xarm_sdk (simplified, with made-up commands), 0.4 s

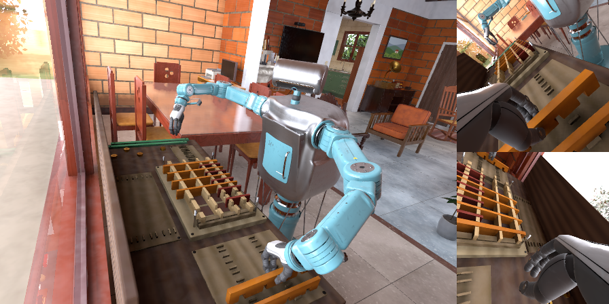R 531 -350 132, 0 0 -100, 71 71 0, 17, tips 15 31 124, 23 63 125, 7 63 125. L 513 491 37, 0 0 -100, 0 100 0, 12, tips 15 -34 124, 24 -60 125, 6 -60 125. Base. Camera 907 827 586, -47 -79 -40, -88 46 13
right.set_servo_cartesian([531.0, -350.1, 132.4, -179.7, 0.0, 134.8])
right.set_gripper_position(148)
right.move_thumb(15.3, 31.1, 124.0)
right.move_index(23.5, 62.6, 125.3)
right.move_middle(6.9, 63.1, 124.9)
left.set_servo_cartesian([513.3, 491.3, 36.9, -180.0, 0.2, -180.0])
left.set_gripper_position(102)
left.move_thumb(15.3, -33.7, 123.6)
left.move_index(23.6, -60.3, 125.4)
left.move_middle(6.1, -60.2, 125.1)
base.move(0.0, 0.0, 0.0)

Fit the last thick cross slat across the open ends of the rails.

right.set_servo_cartesian([531.1, -350.1, 132.4, -179.7, 0.0, 134.8])
right.set_gripper_position(150)
right.move_thumb(15.2, 31.2, 124.0)
right.move_index(23.5, 62.5, 125.3)
right.move_middle(6.8, 63.0, 125.0)
left.set_servo_cartesian([512.3, 457.6, 115.7, -179.9, 0.2, -180.0])
left.set_gripper_position(0)
left.move_thumb(16.2, -44.9, 120.2)
left.move_index(22.8, -55.3, 123.7)
left.move_middle(6.0, -54.3, 122.9)
base.move(-0.2, 0.0, 0.0)
